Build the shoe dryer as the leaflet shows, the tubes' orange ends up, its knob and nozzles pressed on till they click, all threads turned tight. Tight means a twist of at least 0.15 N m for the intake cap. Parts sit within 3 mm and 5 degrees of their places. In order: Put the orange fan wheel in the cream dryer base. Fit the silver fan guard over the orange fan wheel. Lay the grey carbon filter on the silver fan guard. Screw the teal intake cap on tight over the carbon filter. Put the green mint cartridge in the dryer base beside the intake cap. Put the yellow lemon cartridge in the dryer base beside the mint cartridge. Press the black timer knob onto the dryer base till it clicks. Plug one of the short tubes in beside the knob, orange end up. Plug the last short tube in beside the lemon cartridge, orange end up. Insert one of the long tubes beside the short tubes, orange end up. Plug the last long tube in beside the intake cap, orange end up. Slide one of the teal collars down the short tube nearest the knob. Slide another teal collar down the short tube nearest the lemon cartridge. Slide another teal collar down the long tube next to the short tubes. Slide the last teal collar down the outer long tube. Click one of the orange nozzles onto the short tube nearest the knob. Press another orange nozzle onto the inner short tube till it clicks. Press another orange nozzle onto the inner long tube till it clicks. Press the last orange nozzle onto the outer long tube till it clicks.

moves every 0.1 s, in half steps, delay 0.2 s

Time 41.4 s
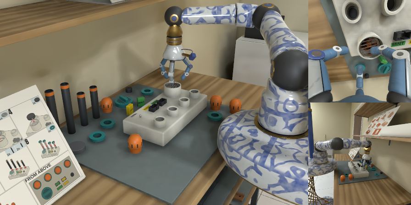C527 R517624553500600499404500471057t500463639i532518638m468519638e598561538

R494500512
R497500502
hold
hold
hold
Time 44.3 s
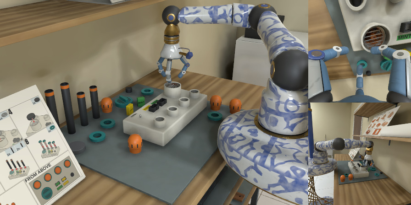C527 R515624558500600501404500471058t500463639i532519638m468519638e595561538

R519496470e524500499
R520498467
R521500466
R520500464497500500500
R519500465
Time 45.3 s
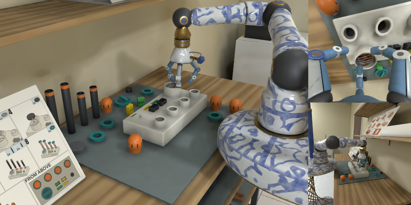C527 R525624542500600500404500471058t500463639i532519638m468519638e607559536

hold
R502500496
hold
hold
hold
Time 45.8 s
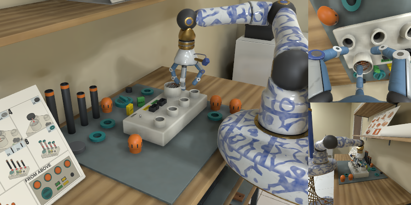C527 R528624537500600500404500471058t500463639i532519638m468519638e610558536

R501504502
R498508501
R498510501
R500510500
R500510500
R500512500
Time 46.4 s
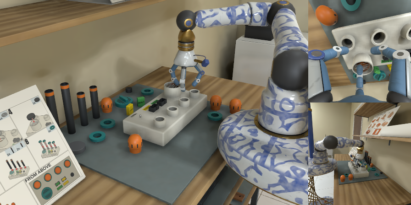C527 R527625537500600500404500471058t500463639i532519638m468519638e609559536

R500512500
R500510500
R500508500e500512503
R500508500
R501506502m499500501
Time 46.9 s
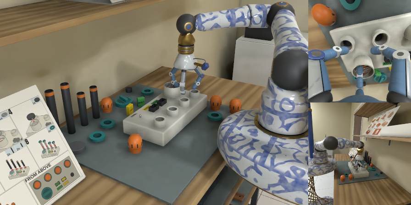C527 R527628537500600500404500471058t500463639i532519638m468519638e609560536

hold
Rm498500502
Rm497500502
R501502502m497500503
R501490502
R501478502498500497500m496500503
R500476500m498500501
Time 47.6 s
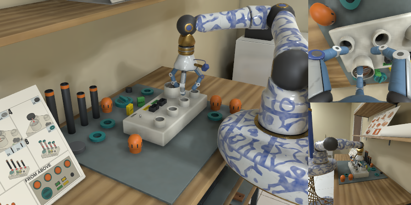C527 R527629537499600500404499471057t500463639i532519638m470518637e610561536

R499480498m501500499
R500488500
hold
hold
hold
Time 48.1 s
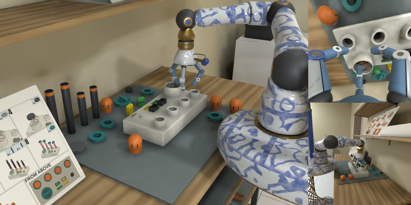C527 R528624537501600499404500471058t500463639i532519638m467518639e609558536

R494500512
R487500525
R485500532e484510505
R483500534e482512506
R481500535e481506505
R481500535e482504504
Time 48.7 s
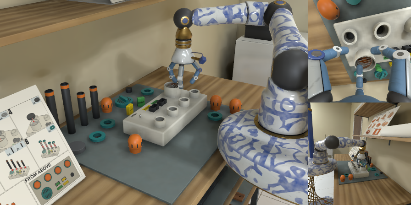C527 R525624542501600499404501471058t500463639i532519638m468518639e607559536

R481500535503500500500e480504503
R481500535e480504503
R483500534e480504503
R483500534e481504502
R487500528e481504502
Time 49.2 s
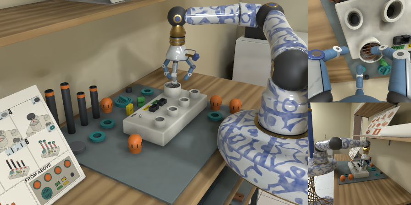C527 R520624551501600500404501471058t500463639i532519638m468518639e600561538

R489500521
R493498511
hold
hold
R500500500
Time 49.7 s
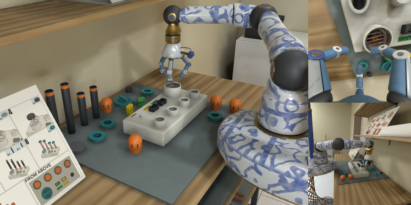C527 R517624558501600500404501471058t500463639i532519638m468518639e596561538

hold
R500504500
R500508500
R500510500
R500510500501500502500
R500510500
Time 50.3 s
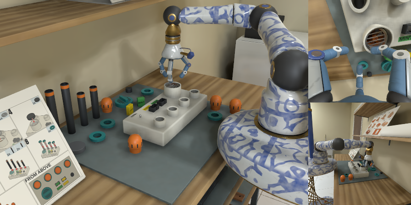C527 R517625558501600500404501471058t500463639i532519638m468518639e596562538

R500510500
R500512500
R500510500
R501512502
R500500500i501500502
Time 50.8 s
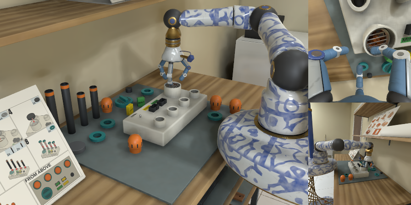C527 R516628558500600500404500471058t500463639i532519637m468518639e596563539

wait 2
Ri501500502
hold
Ri502500502
hold
R501496502
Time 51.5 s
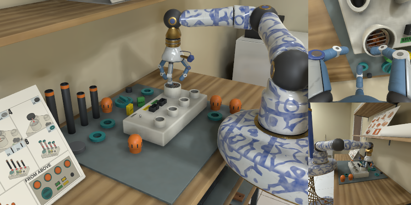C527 R516627558500600500404500471057t500463639i531518638m468518639e596563538

R501486502
R501482502
R501484502i499500499
R498490501
hold
R500498500
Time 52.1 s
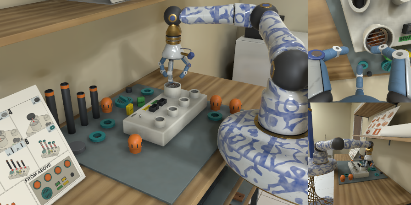C527 R517624558500600500404500471058t500463639i533519640m468518639e596561538

hold
R502500499
R505500491
R511500479
R515500468
R516500465e522500498
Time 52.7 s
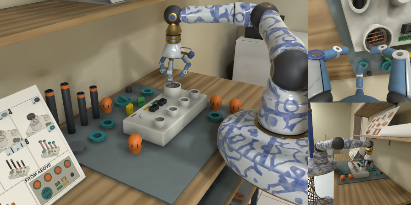C527 R517624558500600501404500471058t500463639i532518639m468518639e597560538

R517500464497502500500e522502498
R517500464e520498497
R519498465e520498497
R517498466
R516500465
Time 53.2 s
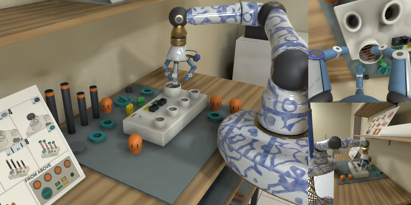C527 R522624548500600500404500472058t500463639i532518639m468518639e603559537

R517500464
R517500469
R512500476
R506500485
hold
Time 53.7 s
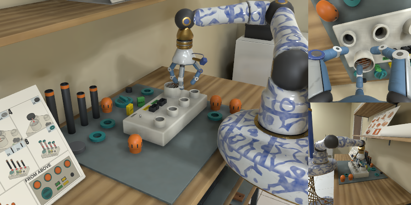C527 R527624539500600500404500472058t500463639i532518639m468518639e608557536

hold
hold
hold
R500504500
R500510500500498500500
R500512500
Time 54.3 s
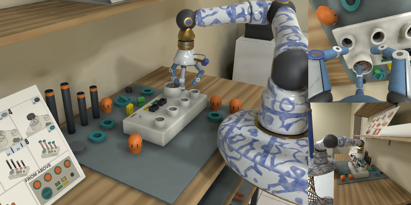C527 R527624537500600500404500472058t500463639i532518639m468518639e609557535

R500510500
R500510500
R500510500e500512503
R500510500
R500510500
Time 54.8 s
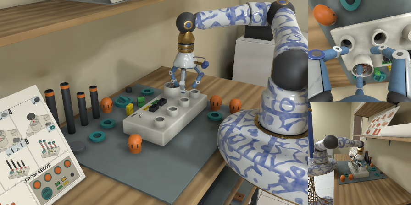C527 R527627537500600500404500471058t500463639i532518639m468518639e609558536

R500510500
R500510500
hold
R500498500m498502502
Rm497502502
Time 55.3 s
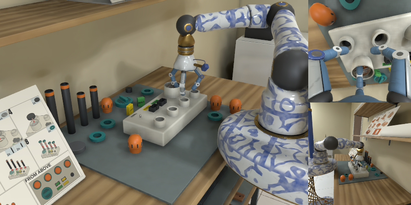C527 R527629537500600500404500471056t500463639i532518639m470517637e609560536

hold
hold
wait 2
R500490503m497502502
R500480503
R500480500m499500500
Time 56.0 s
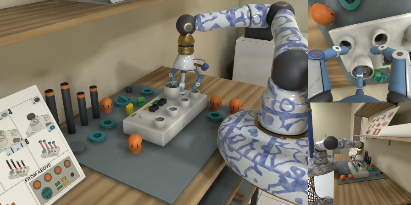C527 R527629537500600500404500471057t500463639i532518639m469518638e609559536

R500484500m501499499
R501490502
hold
hold
hold
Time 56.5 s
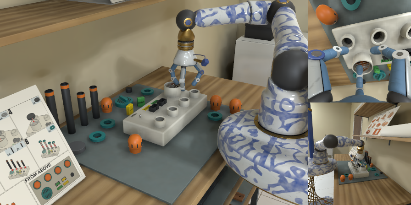C527 R527624537500600500404500471058t500463639i532518639m467519639e609557535

R500500500
R502500506
R503502510
R502504509
R501508504
R501510502502500499500
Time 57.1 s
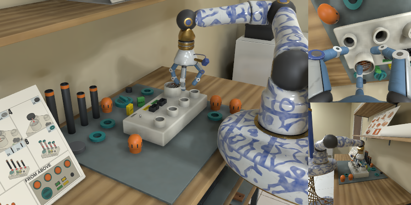C527 R528625539500600500404500471058t500463639i532518639m467519639e609557535

R500508500
R500508500
R500508500
R500506500
R500504500
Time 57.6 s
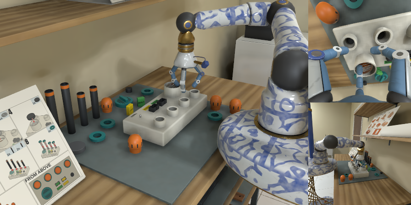C527 R528627539501600500404501471058t500463639i532518639m467519639e609558536

R502504499e500512503
Re500512503
hold
hold
R500504500
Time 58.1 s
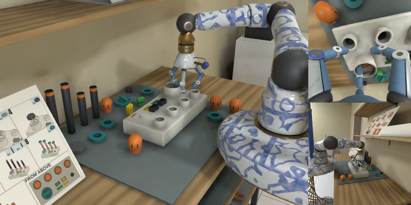C527 R528628539500600501404500471058t500463639i532518639m468519638e609559536

R501508502m500500501
R501510502m500500501
R503512500
R500508500
R502510499
R502512499
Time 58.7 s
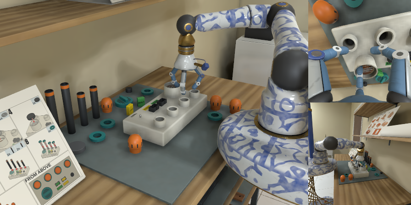C527 R528629539500600501404500471058t500463639i532518639m468519638e609560536

R502510499
Rm499500503
hold
Rm499500504
R502504499
R502498499m498500504
R499490498
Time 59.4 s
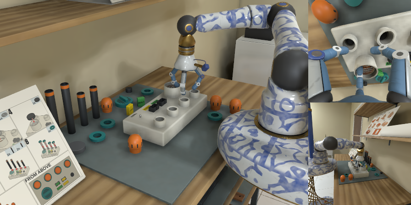C527 R528629539499600501404500471057t500463639i532518639m469519637e610560536

R496484498
R494480495m500499500
R492480493m501500499
R491486495m501500498
R492492496
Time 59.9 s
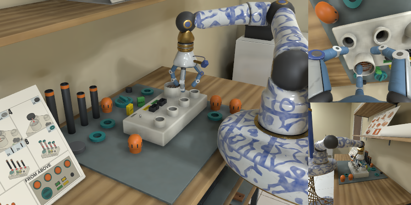C527 R527626538500600500404500471058t500463639i532518639m467518640e609558536

R495496496
hold
hold
hold
R500486500498500501500t500495507i505503507m495503507
R500472500t500489508i510506508m490506508e506496498
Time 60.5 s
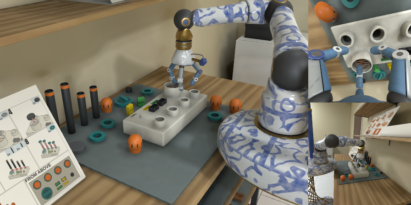C527 R526624538501600500404501471058t500463639i532518639m468518639e607556536

R502476499t500484506i514508506m487508506
R500486500t500483502i515508502m486508502
R500484500t500482500i515509500m485509500
R500480500t500483500i516509500m484509500
R500486500502500499500t500483500i516509500m484509500
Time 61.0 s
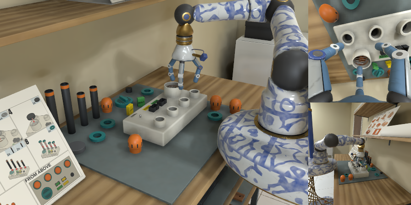C527 R526619538500600500404500471090t500446647i546526647m454526646e608555535

Rt500484500i516509500m484509500
Rt500489500
Rt500494500
hold
hold
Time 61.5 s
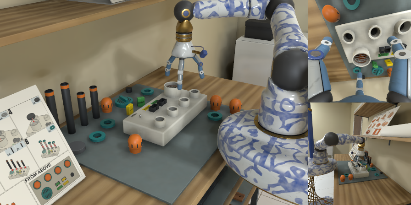C527 R526617538501600500404501471142t500420647i570540647m430540646e607553535

hold
hold
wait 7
R488500484498496501500t500503500i497499500m503498500
R472504464498490501500t500508500i492496500m508496500
R454508437500484503500t500512500i490494500m511494500e458504508
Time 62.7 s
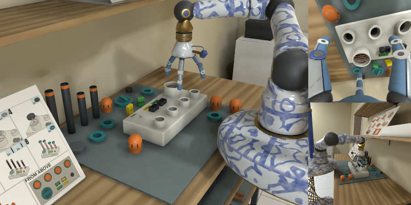C527 R525617537500600500405500470142t500418647i571541647m429541646e607553535

R442510419501478504500t500510500i491494500m510494500e443508509
R436512408501474504500t500508500i491495500m510494500e429508507
R431514404500472503500t500506500i491495500m510494500e418506503
R426514408500472503500t500505500i491495500m510494500e406506497
R420514413500472503500t500506500i491495500m510494500e401508491
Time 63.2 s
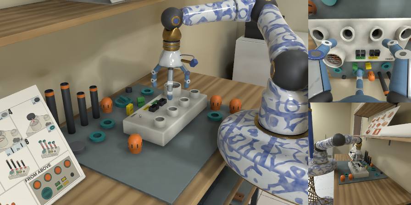C527 R511619517498600500412498452115t500433647i557533647m444532647e594554536

R414514422498472501500t500507500i491495500m510494500e395510483
R409514429500472500500t500508500i491495500m510494500e391514474
R402514437500472497500t500508500i490494500m504498500e389518465
R399514445500474497500t500508500i496498500m504498500e392520455
R398516450499476498500t500508500i496498500e394522445
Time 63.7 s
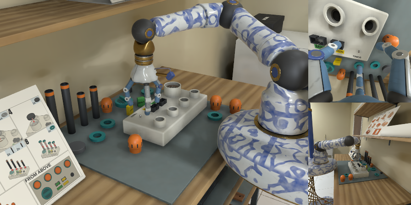C527 R487624494498600500428499430087t500443647i544525647m459524647e565556532

R399518452500480500500t500508500e402524439
R402520455500484500500t500503499i492495499m508496499e411524435
R402520459501486502500t500516497i476486493m523486493e416526428
R408522463501488502500t500503499i497498499m503498499e427526425
R412526465502492503500t500499500i507504501m493504501e434528422
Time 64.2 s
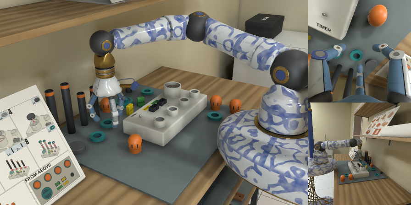C527 R459628480502600499443500417069t500454647i535521647m465521646e535563516

R421530470501494504500t500494501
R433530476501492504500
R449534484502494503500
R463536488501494502500
R479530496500496503500
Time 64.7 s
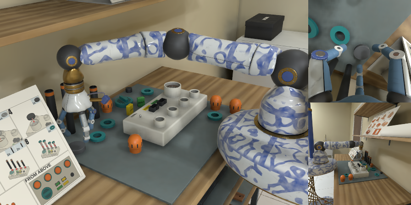C527 R438636471501600499451500413070t500456646i537522647m463521646e517571494

R491522502
R498510501501500502500
hold
hold
hold
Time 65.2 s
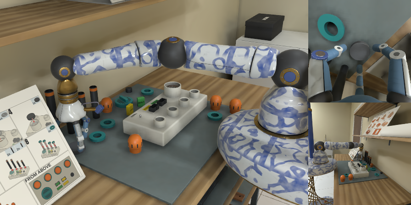C527 R434643469501600500453500412071t500456646i538522647m462522646e514575486

hold
hold
R501512502
R501522502
R502518499
R502508499
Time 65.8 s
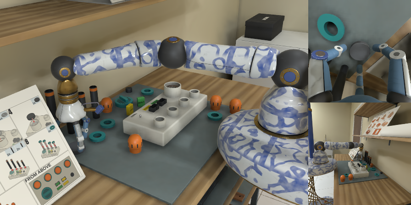C527 R434644469500600500453500412071t500456646i538522647m462522646e514576487

hold
hold
R500500500t500503500i498499500m502499500
Rt500505500i496497500m504498500
hold
Rt500505500i496497500m504498500
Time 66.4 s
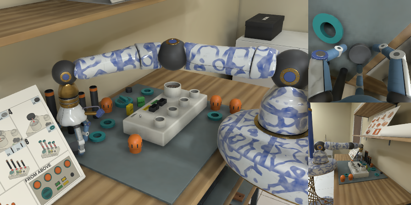C527 R434646469500600500453500412069t500457646i537521647m463521646e514577487

Rt500505500i495498500m504498500
Rt500505500i495498500m504498500
Rt500505500i495498500m504498500
Rt500505500i496497500m504498500
Rt500501500i499499500m500499500
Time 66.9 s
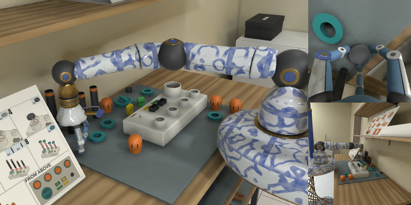C527 R434646469500600500453500412055t500465646i530518647m469518646e514577487

Rt500503499i495496498m505497499
Rt500507498i490494497m510494497
Rt500510497i487492495m513492496
R500496500t500510497m512493496
R502480503
R508460507i488493496e507484515
R522446521
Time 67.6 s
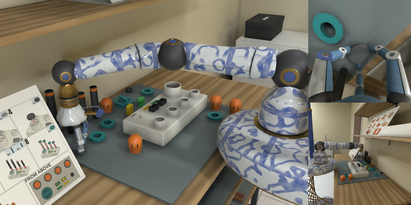C527 R434646469500600500453500412051t500467646i529517646m470517646e514577487

R538442542
R555450561
R568458574e563474590
R577468579
R582476583
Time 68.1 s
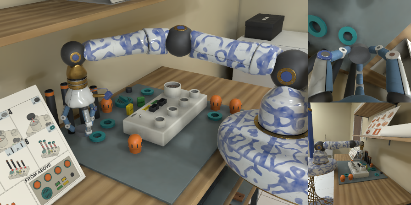C527 R442633478500600500453500412051t500467646i528517646m471517646e521568500

R588484581e583482577
R590492577499498498500e588490571
R595496576e597492566
R596494575e600492557
R592490576499500498500e597492546
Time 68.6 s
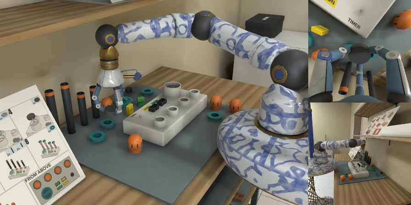C527 R465627500499600500453500411051t500467646i528517646m471517646e544563523

R588488574e594488536
R574488562e580488524
R557488547e561496516
R542490538502500499500e547500512
R533492530e533498507
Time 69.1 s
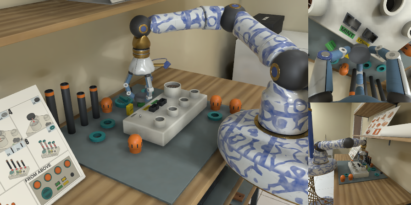C527 R489625520499600500454499411051t500467646i528517646m471517646e570560535

R532490528
R536486533
R541488536
R541494536
R539498538e541504504
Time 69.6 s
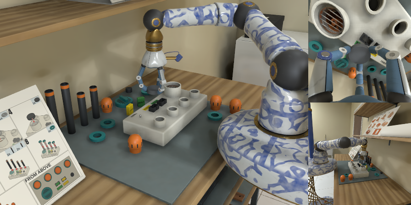C527 R499622529499600500454500411051t500467646i528517646m471517646e581559537

R541500539e541508504
R542502538e540506502
R540500535e538504501
R532500528
R523500520
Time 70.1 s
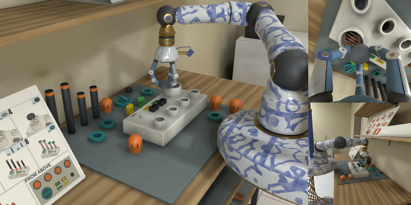C527 R511621540499600500454500411051t500467646i528517646m471517646e593559538

R511500511i489492496
hold
hold
hold
hold
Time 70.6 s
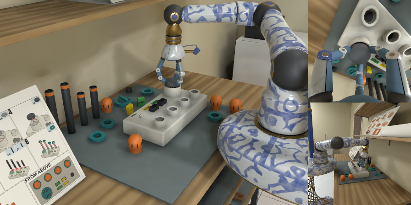C527 R516621545499600500454500411051t500467646i529516646m471517646e598559538

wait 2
R502500499
R500502497502500499500
R500506497
R502508499
R502508499
R500508500
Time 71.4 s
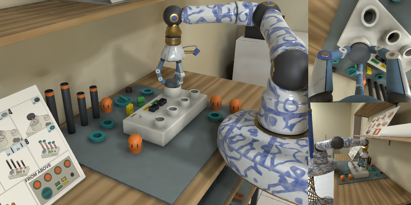C527 R516622544500600501454501411051t500467646i529516646m471517646e598559538

R500506500
R500500500
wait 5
R500498500t500508498i491495498m509494497
R500494500t500503499i497498499m503498499
R500492500t500499500i501500500m499500500
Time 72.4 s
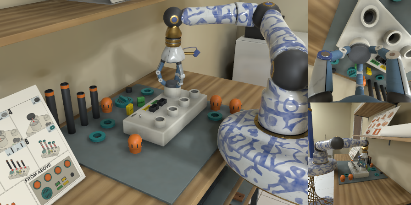C527 R516623544500600501454501411051t500467646i529516646m471517646e598560538

R500492500t500499500i501500500m499501500
Rt500498500i501501500m499501500
R500498500t500498500i502501500m498501500
R500498500t500495500i504503500m496502500
Rt500492500i507504500m493504500
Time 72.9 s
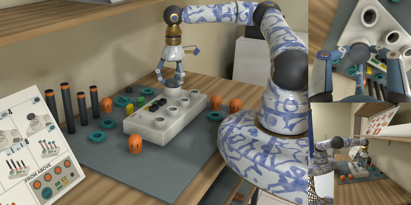C527 R516622544500600501454501411055t500465647i531517646m469518646e598559538

hold
hold
R509500518
R519500538t500494500i506504500m494503500
R526500550t500490500i509506500m491505500
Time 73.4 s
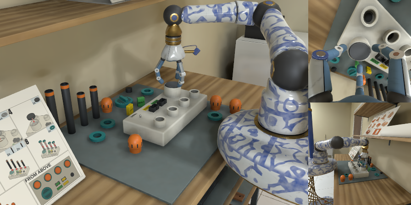C527 R516621544500600501454501411070t500456647i537521646m463522646e598559538

R529500556e520508500
R529498561i505503500e518512501
R529498561e516510501
R528500559e510506500
R521502557e503506500
